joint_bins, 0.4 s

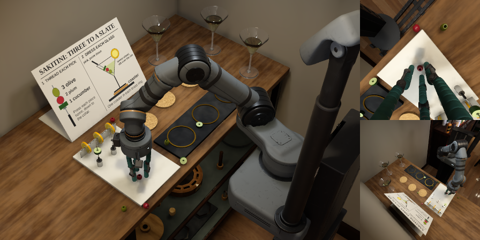R joints 17 -66 38 103 -12 46 36, 458 237 42, -1 -1 -100, 0 100 -1, 34. Torso joints 816. Camera -268 945 1369, 42 -54 -73, -78 -62 1

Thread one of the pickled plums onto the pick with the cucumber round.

128 128 134 129 130 120 131 67 128
